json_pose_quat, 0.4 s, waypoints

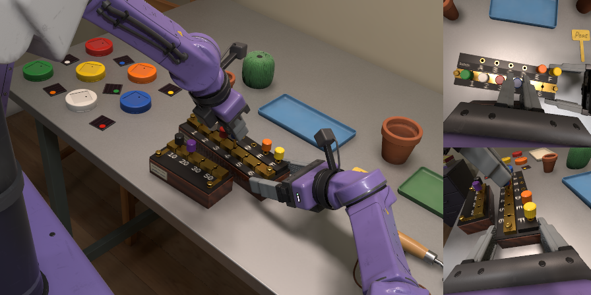R 579 200 36, -8 91 -41, 100 9 0, 75. L 559 291 96, 50 5 -86, 9 -100 0, 16. Camera -14 -359 732, 50 60 -62, 79 -61 5
{"right": {"position": [0.579, 0.200, 0.036], "rotation": [0.400, -0.567, -0.621, -0.364], "gripper": 0.075}, "left": {"position": [0.559, 0.291, 0.096], "rotation": [0.012, -0.964, -0.045, -0.261], "gripper": 0.016}}

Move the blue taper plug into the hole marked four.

{"right": {"position": [0.579, 0.200, 0.030], "rotation": [0.398, -0.569, -0.623, -0.360], "gripper": 0.065}, "left": {"position": [0.560, 0.291, 0.087], "rotation": [0.011, -0.964, -0.045, -0.260], "gripper": 0.000}}
